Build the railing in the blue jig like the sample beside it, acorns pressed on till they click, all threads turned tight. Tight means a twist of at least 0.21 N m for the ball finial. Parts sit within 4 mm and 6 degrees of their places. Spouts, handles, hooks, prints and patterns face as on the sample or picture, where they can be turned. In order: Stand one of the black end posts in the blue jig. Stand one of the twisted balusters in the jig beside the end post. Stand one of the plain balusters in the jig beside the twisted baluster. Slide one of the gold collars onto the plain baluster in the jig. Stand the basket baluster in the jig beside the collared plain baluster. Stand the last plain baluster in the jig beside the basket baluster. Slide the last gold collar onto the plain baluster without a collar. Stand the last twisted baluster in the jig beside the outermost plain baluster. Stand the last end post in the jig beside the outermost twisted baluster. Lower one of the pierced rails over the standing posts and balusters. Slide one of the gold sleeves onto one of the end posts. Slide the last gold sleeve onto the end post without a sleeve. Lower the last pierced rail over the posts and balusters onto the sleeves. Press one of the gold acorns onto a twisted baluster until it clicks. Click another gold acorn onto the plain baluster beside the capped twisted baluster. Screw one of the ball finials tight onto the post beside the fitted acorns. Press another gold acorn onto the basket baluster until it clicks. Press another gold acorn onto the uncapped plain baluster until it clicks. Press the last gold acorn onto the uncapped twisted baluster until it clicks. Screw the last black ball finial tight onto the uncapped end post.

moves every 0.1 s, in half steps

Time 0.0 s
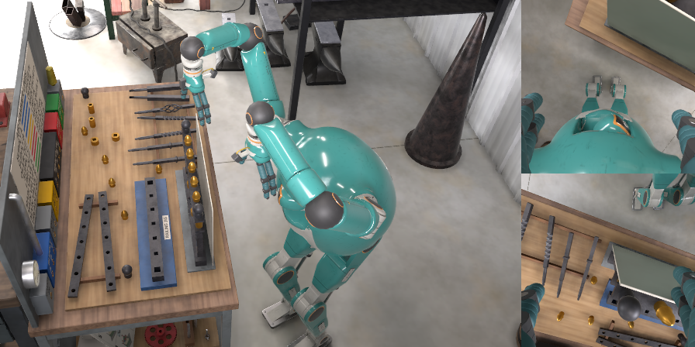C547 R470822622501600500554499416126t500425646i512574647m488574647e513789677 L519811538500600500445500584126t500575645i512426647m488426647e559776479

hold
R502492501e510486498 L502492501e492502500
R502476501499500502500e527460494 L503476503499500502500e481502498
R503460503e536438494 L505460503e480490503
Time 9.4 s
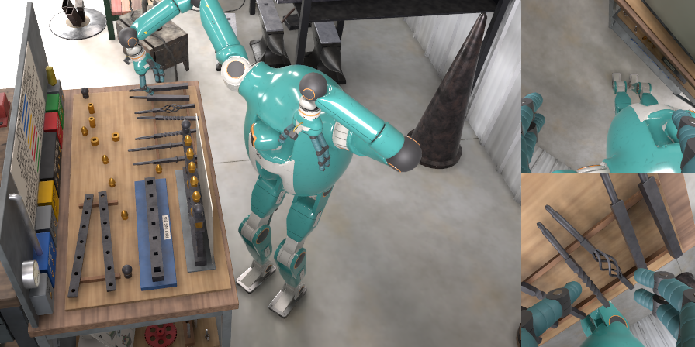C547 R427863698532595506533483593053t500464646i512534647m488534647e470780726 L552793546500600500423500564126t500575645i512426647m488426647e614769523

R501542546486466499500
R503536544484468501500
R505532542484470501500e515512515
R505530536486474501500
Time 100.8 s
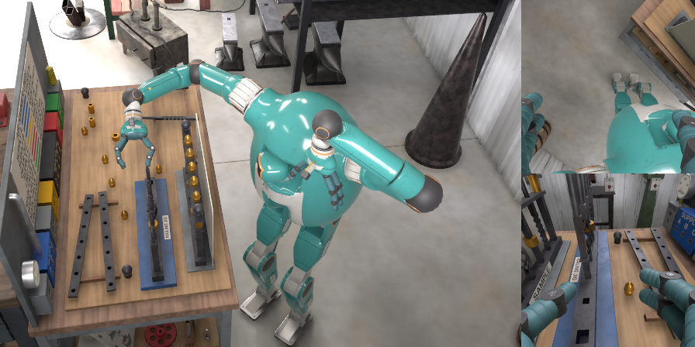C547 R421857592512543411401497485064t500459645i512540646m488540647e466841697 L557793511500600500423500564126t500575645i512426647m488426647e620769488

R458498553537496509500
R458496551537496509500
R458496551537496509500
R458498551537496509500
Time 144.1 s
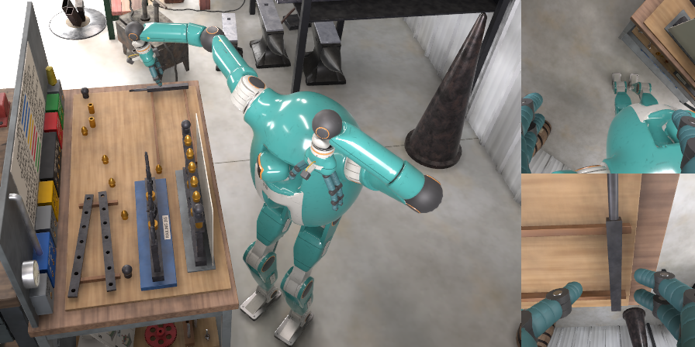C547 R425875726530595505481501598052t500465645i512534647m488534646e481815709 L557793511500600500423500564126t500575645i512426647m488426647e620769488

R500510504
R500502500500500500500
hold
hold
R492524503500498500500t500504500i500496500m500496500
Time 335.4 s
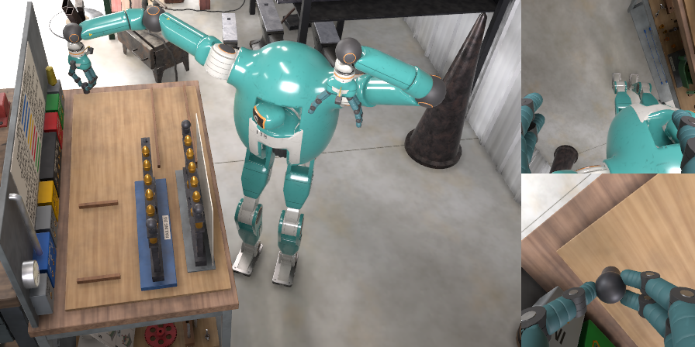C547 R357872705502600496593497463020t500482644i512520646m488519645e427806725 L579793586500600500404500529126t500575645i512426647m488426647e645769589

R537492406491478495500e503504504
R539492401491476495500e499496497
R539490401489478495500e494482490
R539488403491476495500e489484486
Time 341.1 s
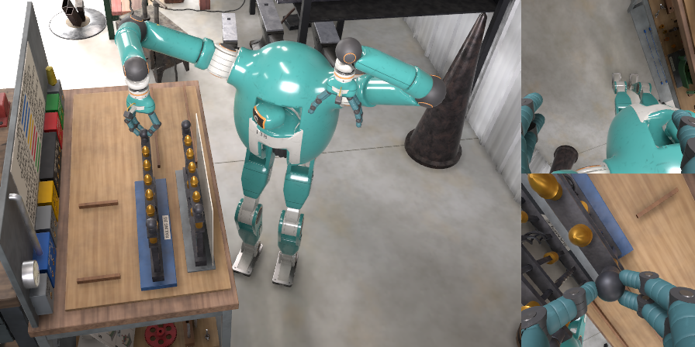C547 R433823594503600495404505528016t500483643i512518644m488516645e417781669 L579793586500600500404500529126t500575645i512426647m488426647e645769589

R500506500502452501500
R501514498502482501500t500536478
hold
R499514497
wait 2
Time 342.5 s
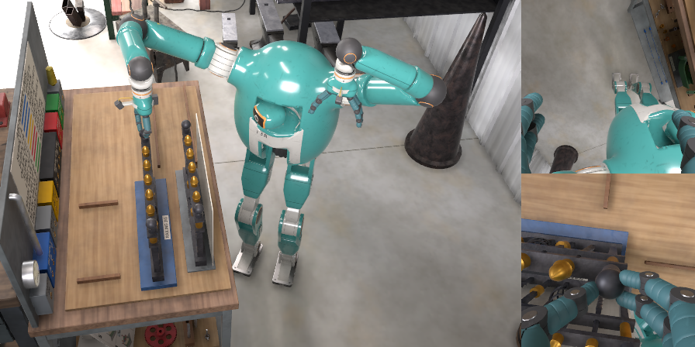C547 R433823594498600494475505597017t500483643i512519645m488515644e417780668 L580793586500600500404500529126t500575645i512426647m488426647e645769589

R496516495503606499500m500489496e506488492
R496516498500606500500t500513496i500483494m500490496
R496516500500606500500t500517493i500486496
R494516499503606499500
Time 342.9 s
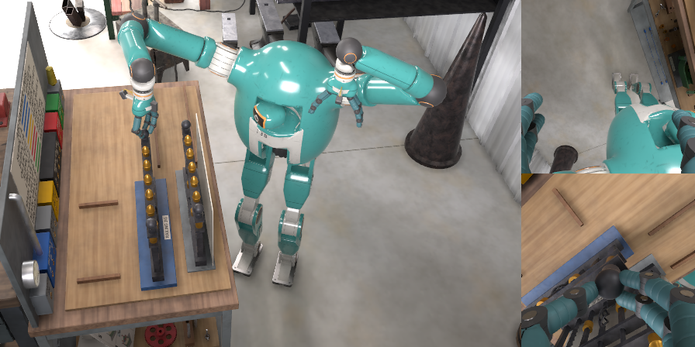C547 R433823593495600497550505587017t500483644i512519645m488515644e419777666 L580793586500600500404500529126t500575645i512426647m488426647e645769589

R494516499503608499500
R495516502501606498500e505492494
R495516504501606498500e507488495
R495516504501606498500
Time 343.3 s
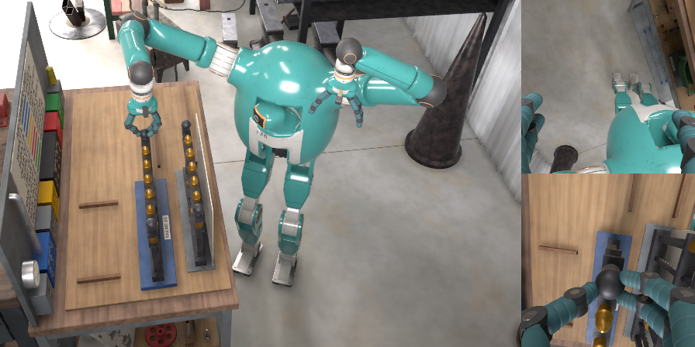C547 R433823593495600501596504526017t500483643i512519645m488515644e420775665 L580793586500600500404500529126t500575645i512426647m488426647e645769589

R495516504502606501500
R495516504503606499500
R497516505501606498500
R497516505500604500500
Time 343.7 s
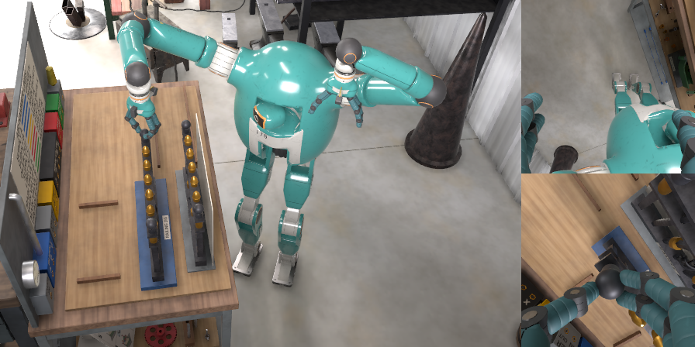C547 R432823593498600504591504459017t500483643i512519645m488515644e420775664 L580793586500600500404500529126t500575645i512426647m488426647e645769589

R500516504500594500500e502496505
R500516504501580498500e503494504
R499516502503548499500
hold
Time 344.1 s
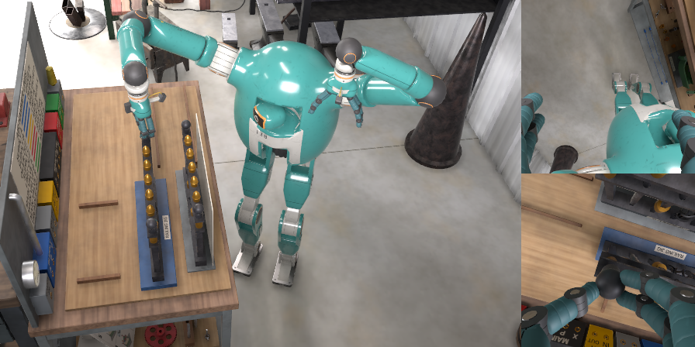C547 R432823594501600505549503413017t500484643i512519645m488515644e421773665 L580793586500600500404500529126t500575645i512426647m488426647e645769589

R499516502502506501500
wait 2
Rt500512496i500488497m500492498
R497514501t500504499i500496499m500497499
Rt500499500i500501500m500501500
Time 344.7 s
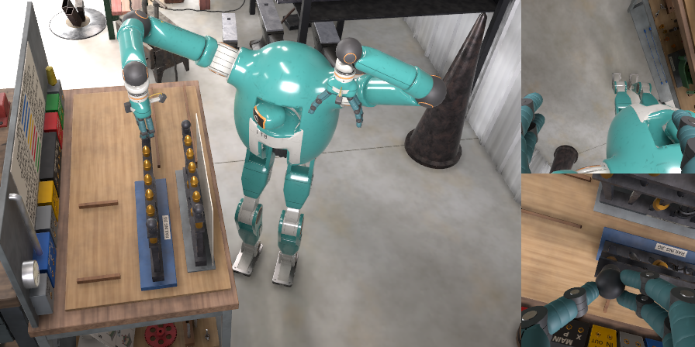C547 R432823594501600505547504412018t500483643i512520645m488516645e421773665 L580793586500600500404500529126t500575645i512426647m488426647e645769589

R497516501502496501500t500498500i500502500m500502500
R497514501502468501500t500497500i500503500m500503500
R500512500503434499500
R500508500503412499500
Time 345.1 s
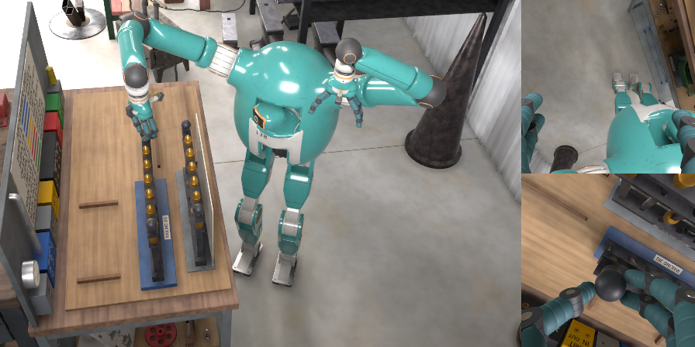C547 R432825594500600506574504433026t500479644i512524645m488519645e420774664 L579793586500600500404500529126t500575645i512426647m488426647e645769589

R500504500500398500500
R500502500500394500500e498502504
R503500499502392501500t500501500i500498500
R504500497502392501500i500499500
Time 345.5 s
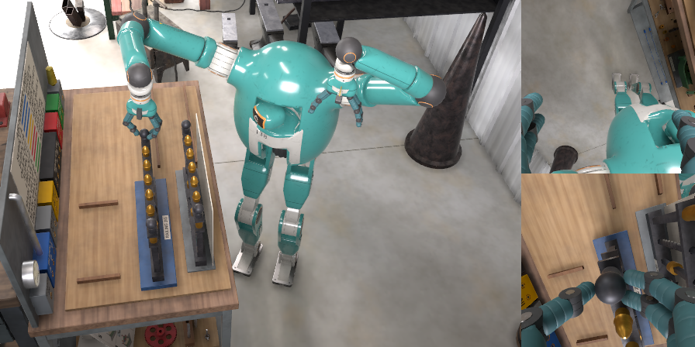C547 R432825593496600503600504505026t500479644i512523645m488520645e420775664 L579793586500600500404500529126t500575645i512426647m488426647e645769589

R501502498502392501500t500502499
R501502498500392500500m500498499
R502502501500392500500t500503499e498502508
R502500501502392501500
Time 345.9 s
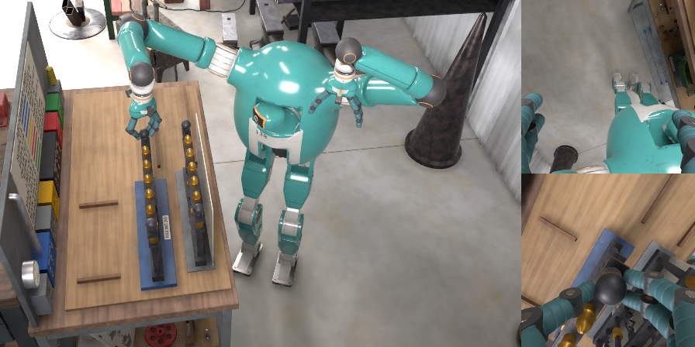C547 R433825593494600499564504576026t500479643i512523645m488520645e419777666 L579793586500600500404500529126t500575645i512426647m488426647e645769589

R502500501502392501500
R502502501501394498500m500497500
R502502501501394498500
R501502503502392501500m500497499
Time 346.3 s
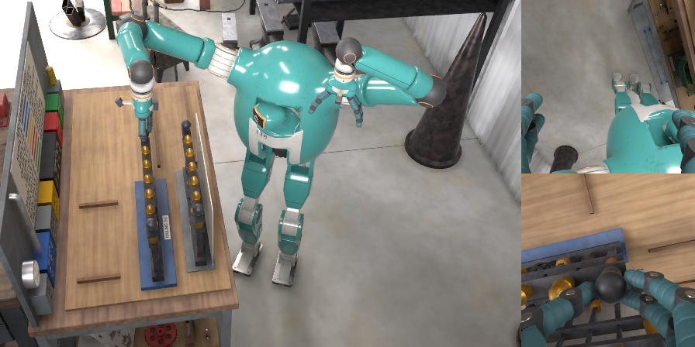C547 R433825593497600496500504600025t500480643i512524646m488520645e418779667 L579793586500600500404500529126t500575645i512426647m488426647e645769589

R499502502502392501500i500499500e497504510
R499500502500392500500
R499500502500392500500
R499500502500392500500t500502499i500498499
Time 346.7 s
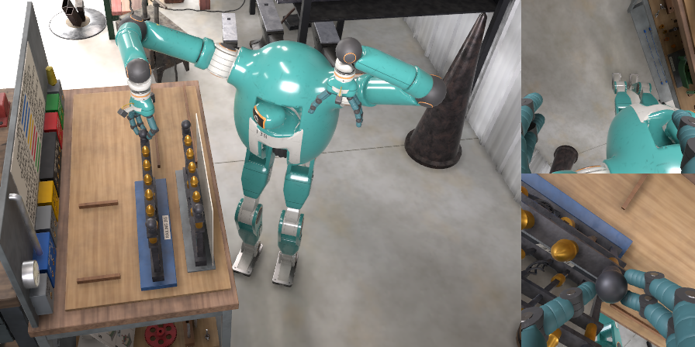C547 R433825594501600494427504568025t500480643i512524646m488519645e417781669 L579793586500600500404500529126t500575645i512426647m488426647e645769589

R500500500502392501500i500497499
R500500500502392501500e501500494
R500500500500392500500
R498500499500392500500t500502500
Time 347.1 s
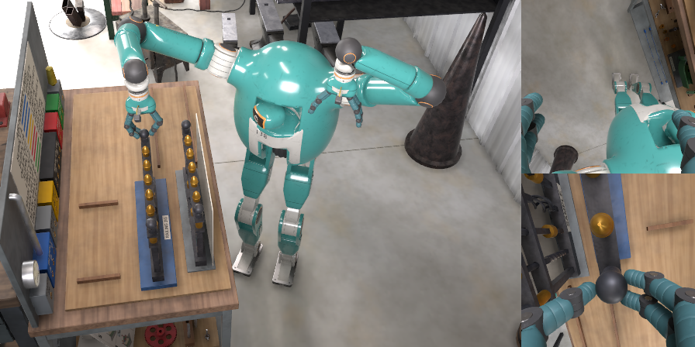C547 R433825595505600497401504484024t500480643i512524645m488519644e416782668 L579793586500600500404500529126t500575645i512426647m488426647e645769589

R498500499502392501500i500497499
R499500497502392501500e502500487
R499500497500392500500
R499500497500392500500
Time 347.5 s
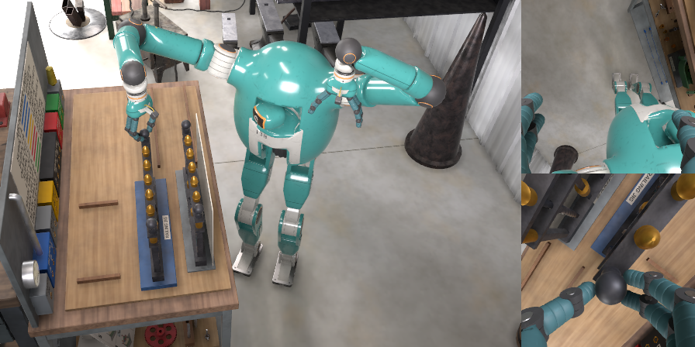C547 R433825595505600501444504417024t500480644i512523645m488519644e416782666 L579793586500600500404500529126t500575645i512426647m488426647e645769589

R499500497502394501500e502500487
R499500497502404501500
R498500499500420500500
R500500500500452500500
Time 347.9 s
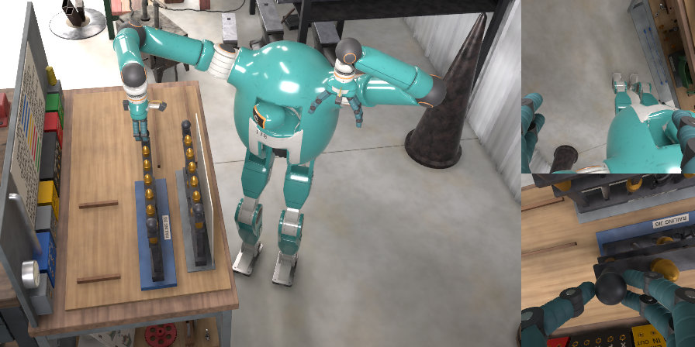C547 R432825594503600504506504400024t500479644i512523645m488519644e416783664 L579793586500600500404500529126t500575645i512426647m488426647e645769589

Rt500503499
R502500501500496500500i500498500m500498500
hold
hold
